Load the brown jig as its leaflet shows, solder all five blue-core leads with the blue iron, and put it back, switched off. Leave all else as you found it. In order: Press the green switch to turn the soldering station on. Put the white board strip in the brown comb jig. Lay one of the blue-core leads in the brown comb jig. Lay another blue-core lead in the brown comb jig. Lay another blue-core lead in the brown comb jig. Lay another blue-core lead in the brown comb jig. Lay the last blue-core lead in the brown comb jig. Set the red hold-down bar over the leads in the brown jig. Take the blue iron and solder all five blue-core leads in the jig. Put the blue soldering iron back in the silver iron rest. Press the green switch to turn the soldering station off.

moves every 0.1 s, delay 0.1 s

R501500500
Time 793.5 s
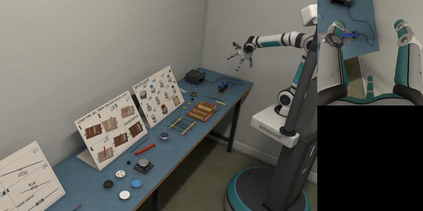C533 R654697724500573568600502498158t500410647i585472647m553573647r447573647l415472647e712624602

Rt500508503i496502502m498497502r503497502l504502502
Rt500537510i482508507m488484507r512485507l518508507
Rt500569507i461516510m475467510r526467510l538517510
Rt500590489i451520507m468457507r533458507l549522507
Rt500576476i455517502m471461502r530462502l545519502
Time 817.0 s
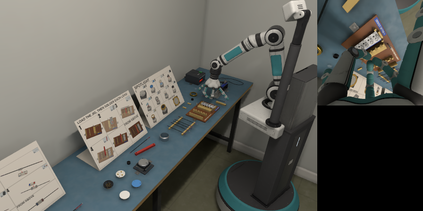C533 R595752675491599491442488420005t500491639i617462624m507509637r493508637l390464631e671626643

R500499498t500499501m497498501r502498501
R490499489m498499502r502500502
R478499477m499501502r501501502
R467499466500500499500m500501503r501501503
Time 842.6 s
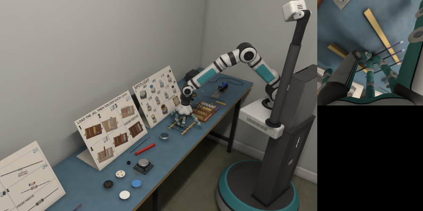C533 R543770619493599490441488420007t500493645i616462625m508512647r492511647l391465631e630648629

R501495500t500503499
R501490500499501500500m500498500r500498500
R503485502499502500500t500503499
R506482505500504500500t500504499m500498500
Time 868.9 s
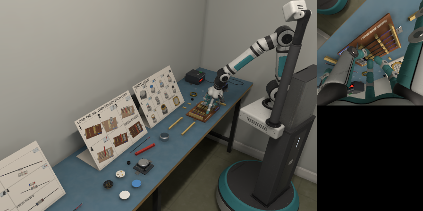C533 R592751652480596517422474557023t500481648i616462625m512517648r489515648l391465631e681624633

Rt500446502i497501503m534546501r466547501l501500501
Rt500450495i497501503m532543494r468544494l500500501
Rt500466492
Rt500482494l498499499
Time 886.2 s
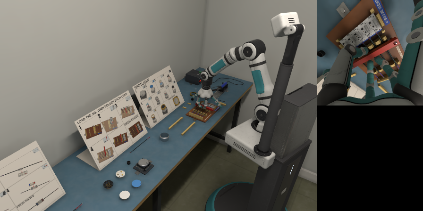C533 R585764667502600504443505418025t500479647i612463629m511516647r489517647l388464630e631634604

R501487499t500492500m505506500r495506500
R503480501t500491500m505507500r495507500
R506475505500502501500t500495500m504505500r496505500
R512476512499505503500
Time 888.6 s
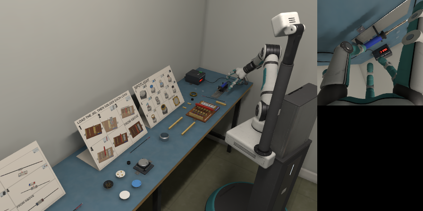C533 R646750741443574536438433540043t500471647i611464631m517524647r483524647l387463629e667649633

R500498499
R500499499
R496504500500501500500
R489511502500502500500
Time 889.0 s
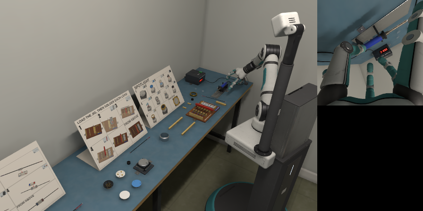C533 R646751742444574537438433540043t500471647i611464631m517524647r483524647l387463629e667650633

R484517505499503500500
R483520508500504500500
R484519508500503500500
R487515507
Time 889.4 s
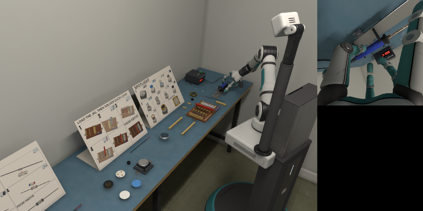C533 R639759745445574538440433543043t500471647i611464631m517524647r483524647l387463629e664654638

R490512505
R493509503
R496504502
hold
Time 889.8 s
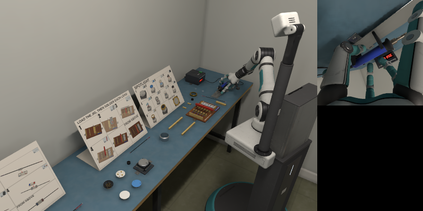C533 R636764747445574538440433543043t500471647i611464631m517524647r483524647l387463629e663657640

hold
R500499499
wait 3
R500499498
hold
hold
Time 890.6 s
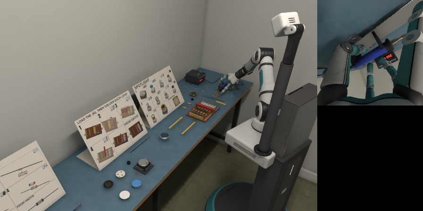C533 R635764747445574538440433543043t500471647i611464631m517524647r483524647l387463629e663657640

hold
Rt500504500m498497500r502497500
Rt500506500m497496500r503496500
Rm497496500r503496500
Rt500506500m497496500r503496500
Rt500505500m497496500r503496500
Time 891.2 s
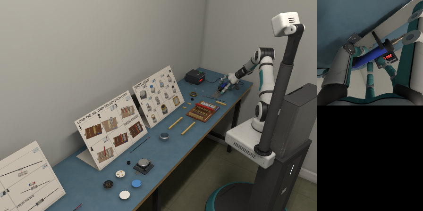C533 R635764747445574538440433543032t500477647i611464631m514520647r486520647l387463629e663657640

Rt500505500m497496500r503496500
Rt500506500m496495500r503496500
Rt500501500m496495500r503496500
Rt500502499m499499499r501499499
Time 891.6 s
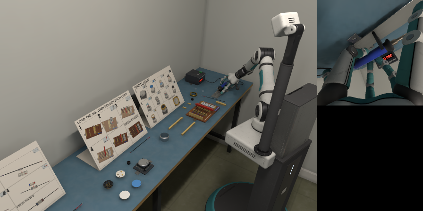C533 R635764747445574538440433543023t500481648i611464631m511516648r488516647l387463629e663657640

Rt500511494i500500499m495493495r505493496l501501501
Rt500520488i497501502m491487490r509488491l504502503
Rt500525484i495502505m488483487r512483488l507502506
Ri495502504m489483488r510483489l506502505
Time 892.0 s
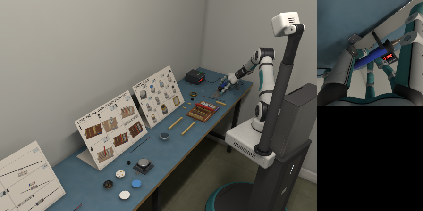C533 R635764747445574538440433543019t500483646i606466635m510515646r490515646l391465633e663657640

Ri496501503l506502505
Ri496501503m491483489l506502505
Ri494502504l506502504
Ri496501503l506502504
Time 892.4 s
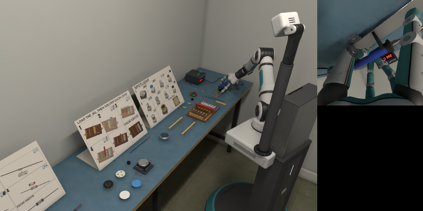C533 R635764747445574538440433543019t500483646i601467639m509515646r491515646l398467639e663657640

R500495499
R500488499i498501501m491482489r508483489l505502503
R499479498i500500499l505502503
R499471497500500499500
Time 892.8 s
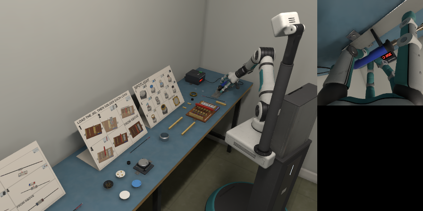C533 R635759747445574539440433544019t500483646i597468641m509515646r490515646l405469642e662655639

R498469493500500498500i497501502l504501502
R495472487499500495500i493502504m492482489
R491477478497501490500
R487478468496502483500i497501502l502501501
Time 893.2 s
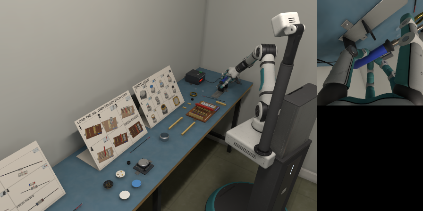C533 R633748742452580537435439545019t500483646i593470644m510514646r490515646l408470644e659646630

R486481463497503480500i498501501l502501501
R486485464499503480500
R486489465500503480500i499500500r507483490l502500501
R487490466501504480500i499500500
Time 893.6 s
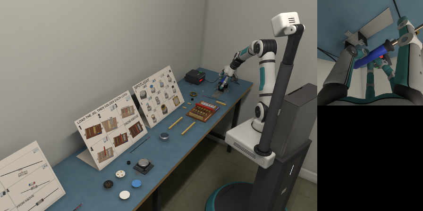C533 R629742728476590537423459549019t500483646i591470645m510514646r490515646l410471645e653637618

R487491467504504482500
R487493468505503483500i498501501m493481488
R488493468505503483500
R488493467507504483500
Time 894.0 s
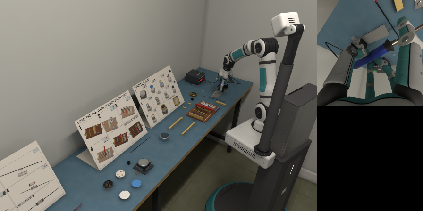C533 R623739712506590543417480552019t500483646i589471645m510514646r490514646l411471645e646629602

R487493465509503484500
R487494464510503484500
R489497466509502487500m493481489r506482489
R490502470507501492500
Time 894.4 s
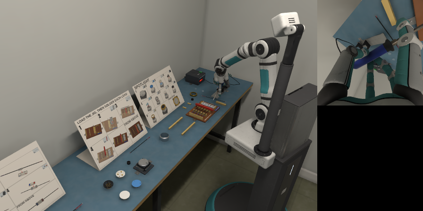C533 R618737697527579555416492553019t500482646i589471646m510514646r490514646l411471645e643627593

R494509479504501496500
R498515490
R501513497
R501505499499500500500
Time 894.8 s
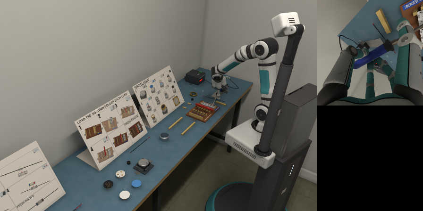C533 R616742692531576557416493554019t500482646i589471646m510514646r490514646l411471645e641627593

hold
hold
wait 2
R502499500
R503499501m494481489r505482490
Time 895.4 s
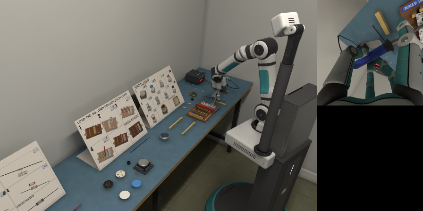C533 R616742692531576557416494554019t500482646i589471646m510514646r490514646l411471645e641627593

hold
hold
hold
R500504500
R500508500
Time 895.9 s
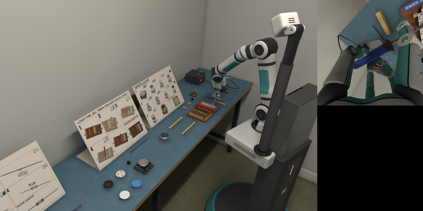C533 R616742692531576557416494554019t500482646i589471646m510514646r490514646l411471645e641628594

R500508500
R501505500
hold
R501500499m495480489
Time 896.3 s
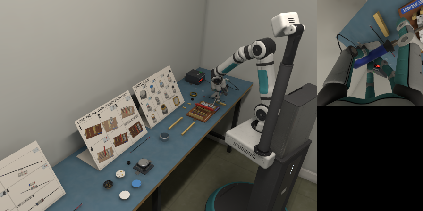C533 R616745692531576557416494554019t500482646i589471646m510514646r490514646l411471645e640628595

R501499499501500500500
hold
hold
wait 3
Rm496480489r504481490
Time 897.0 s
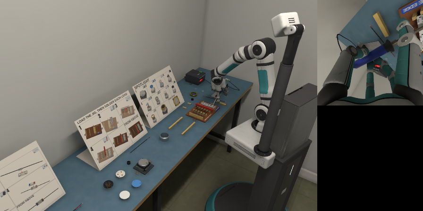C533 R616745692531576557416493554019t500482646i589471646m510514646r490514646l411471645e639628595

hold
hold
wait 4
R500496500
R499493501
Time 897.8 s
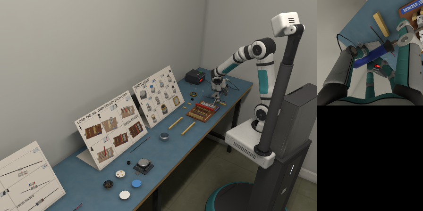C533 R616745692531576557416493554019t500482646i589471646m510514646r490514646l411471645e640628595

R496492503
R493495505
R492499506
R494503506
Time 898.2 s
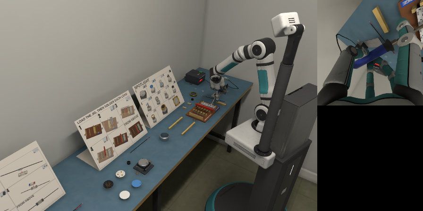C533 R613743694531576557416493554019t500482646i589471646m510514646r490514646l411471645e638629596

R497504503
R500504501500500501500
R501502499
hold
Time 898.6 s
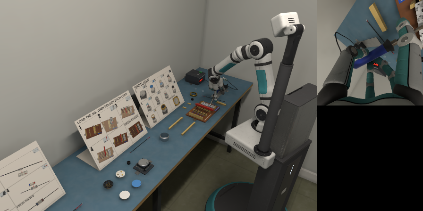C533 R612745695530576557416493554019t500482646i589471646m510514646r490514646l411471645e637629598

hold
R501500500m497481490r503481490
hold
hold
hold
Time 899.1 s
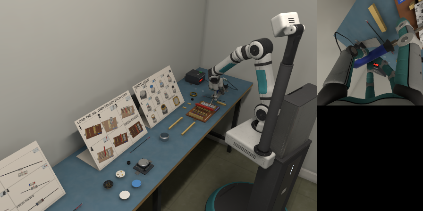C533 R612745695530576557416493554019t500482646i589471646m510514646r490514646l411471645e637630598

hold
hold
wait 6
R500495500
R499492501
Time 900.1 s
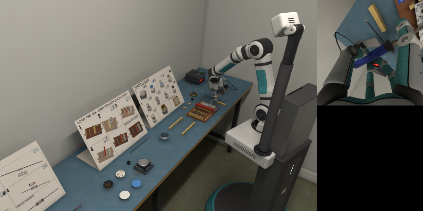C533 R612745695530576557416493554019t500482646i589471646m510514646r490514646l411471645e637629598

R496493503500500499500
R494496505
R492499506
R494502505
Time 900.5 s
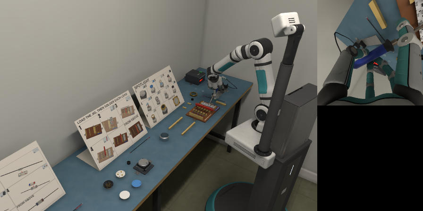C533 R609743697531576557416494554019t500482646i589471646m510514646r490514646l411471645e636630599

R497504503
R500504501
R501502500500499501500
R501501499
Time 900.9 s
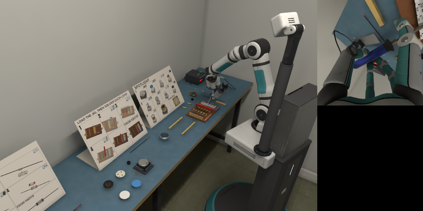C533 R607745698531576557416494554019t500482646i589471646m510514646r490514646l411471645e635631600

hold
Rm498481490r502481490
hold
hold
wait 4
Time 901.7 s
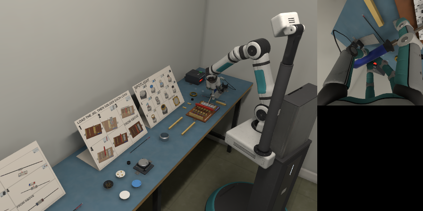C533 R607745698530576557416493553019t500482646i589471646m510514646r490514646l411471645e635631600

hold
hold
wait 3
R501495500500501500500
R499492501
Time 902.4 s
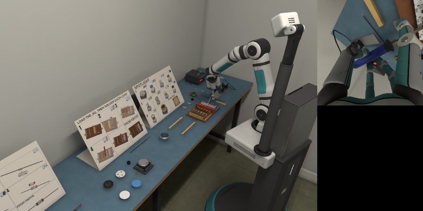C533 R607745698530576557416493553019t500482646i589471646m510514646r490514646l411471645e635631600

R496493504
R493496505
R493499506t500524484m499481490
R494503505
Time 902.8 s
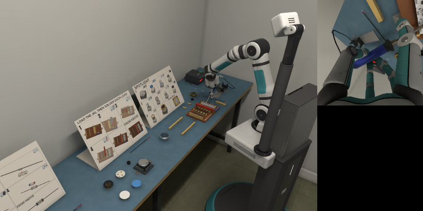C533 R605743701531576557416493554019t500482646i589471646m510514646r490514646l411471645e634632601

R497505503
R499504501
R501502499
hold
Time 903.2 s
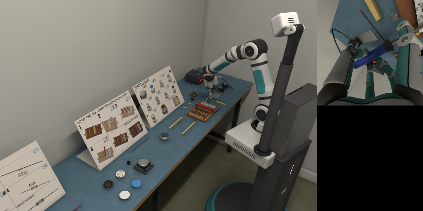C533 R603745701531576557416493554019t500482646i589471646m511514646r490514646l411471645e632633603

hold
hold
hold
hold
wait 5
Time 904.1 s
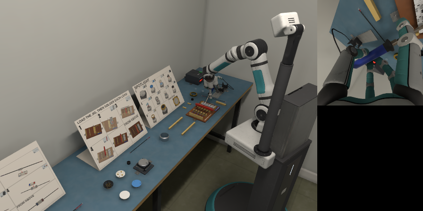C533 R603745701530576557416493554019t500482646i589471646m511514646r490514646l411471645e632633603

hold
hold
Rt500525484m499481492r501481491
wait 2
R500496501
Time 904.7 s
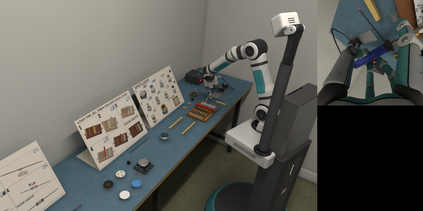C533 R603745701530576557416493554019t500482647i589471646m511514646r489514646l411471645e632633603

R499493502
R496493503
R493496505
R492500506
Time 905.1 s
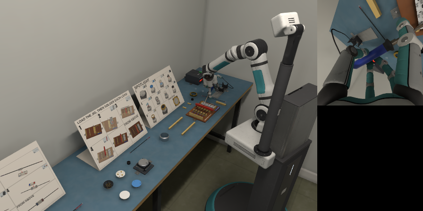C533 R602743702530576557416493554019t500482647i589471646m511514647r489514646l411471645e632633603

R493503505
R496504503
R500504501
R502502500
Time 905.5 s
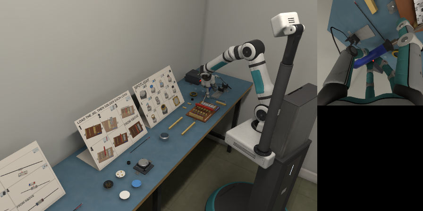C533 R599745705531576557416493554019t500482647i589471646m511514647r489514646l411471645e630635605

hold
hold
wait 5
Rm499481490
hold
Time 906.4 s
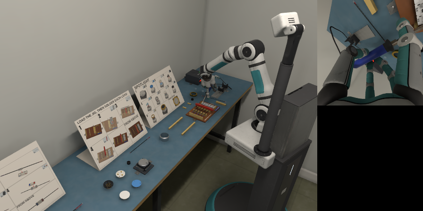C533 R599745705530576557416493554019t500482647i589471646m511514647r489514646l411471645e630635605

hold
hold
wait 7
R503491503
R507483507500500501500
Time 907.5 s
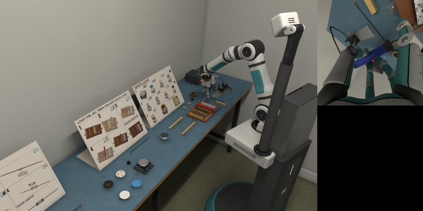C533 R599745705530576557416493554019t500482647i589471646m511514646r489514646l411471645e630634605

R512482513499499504500
R517487518498498507500
R523492524497496513500
R526497528496495517500
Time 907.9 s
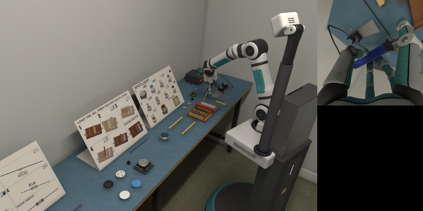C533 R604739711523580556416488552019t500482647i589471646m511514646r489514646l411471645e637632604

R525499526497496517500
R520501521498497514500
R518502518498497512500
R517503518498496512500
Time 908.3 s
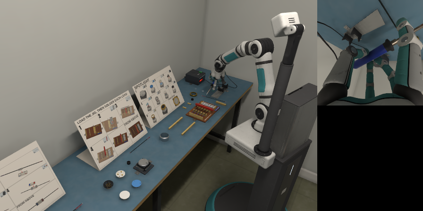C533 R614740722500585552418471549019t500482647i589471646m511514646r489514646l411471645e644632608

R517503518498496512500
R518504517498497512500
R517504517498497512500
R517505517497497512500
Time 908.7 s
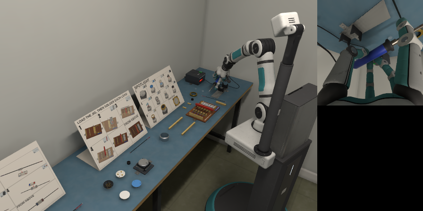C533 R621741730482585549422458546019t500482647i589471646m511514646r489514646l411471645e649635615

R517505518497496512500
R521509522497495515500
R525513527497495519500
R524516526497496518500
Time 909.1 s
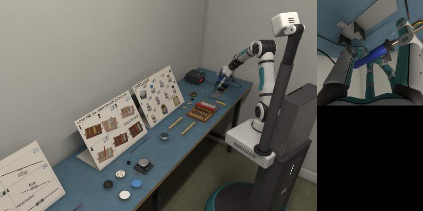C533 R628745739462582543430444544019t500482647i589471646m511514646r489514646l411471645e656643627

R519518520498496514500
R512520512499498508500
R506522505500499504500
R501521501
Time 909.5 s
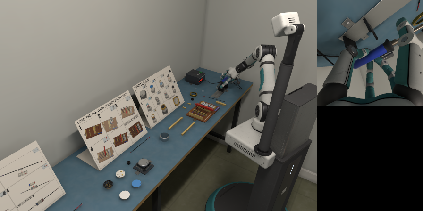C533 R635754747446575538439434543019t500482647i589471646m511514646r489514646l411471645e662653637

R501520499
R500516499
R500511498
R500504499
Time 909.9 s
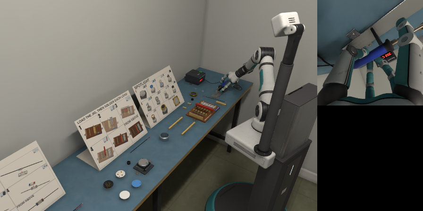C533 R635762747445574538439433543019t500482647i589471646m511514646r489514646l411471645e663657640

hold
hold
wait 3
R499498498
Rm500481491
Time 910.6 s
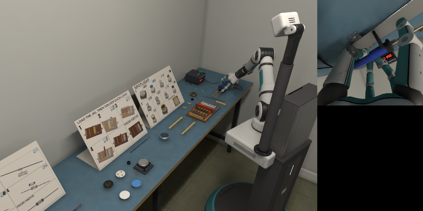C533 R635763747446574539439433543019t500482647i589471646m511514646r489514646l411471645e663657640

hold
hold
Rt500515492m498490495r502491495
Rt500501500m500499500r500499500
Rt500499500m501500500r499500500
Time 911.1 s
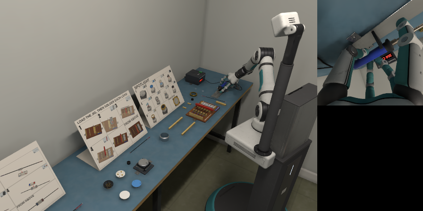C533 R635763747446575539439433543020t500481647i589471646m511514646r490514646l411471645e662657640

Rm501500500r499500500
Rt500500499m501501500r499501500
Rr498501500
Rt500497499m503504500r496504500
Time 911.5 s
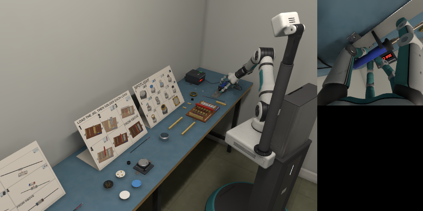C533 R635763747446574539439433543024t500479647i589471646m511515647r489516646l411471645e662657640

Rt500494499i512496493m504505500r496505500l488496493
Ri518494489l484495490
Rt500498500i518494488m502503500l483495489
Ri512496491l488496491
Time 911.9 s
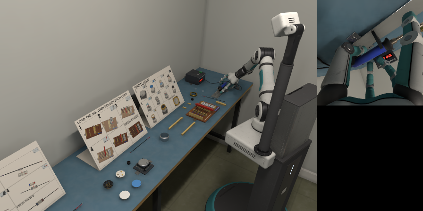C533 R635763747446574539439433543035t500473646i602467638m515520647r485520646l399467639e663657640

Ri508497494r500501500l491497493
hold
Ri503499497l497499497
Ri501500499
Ri502499498l497499498
